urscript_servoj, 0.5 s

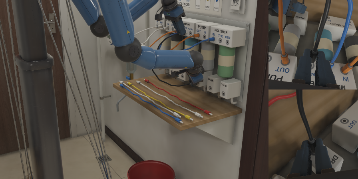R joints 1 9 72 43 -56 -7, 583 -95 82, 48 56 -68, 1 77 64, 13. L joints -33 22 105 -15 -103 26, 551 -31 315, 47 0 -88, 1 100 0, 13. Torso joints 805. Base. Camera -397 -1253 590, 46 82 -34, 87 -50 -2
servoj([0.0106, 0.1612, 1.2515, 0.7582, -0.9688, -0.1187]) # right
rq_move(219) # right
servoj([-0.5822, 0.3896, 1.8308, -0.2614, -1.7994, 0.4562]) # left
rq_move(219) # left
set_torso([0.805])
set_base([0.000, 0.000, 0.0000])

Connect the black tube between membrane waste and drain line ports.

servoj([0.0124, 0.1401, 1.2811, 0.7676, -0.9535, -0.1254]) # right
rq_move(254) # right
servoj([-0.5547, 0.4359, 1.7465, -0.2495, -1.7506, 0.4438]) # left
rq_move(255) # left
set_base([0.002, 0.000, 0.0010])
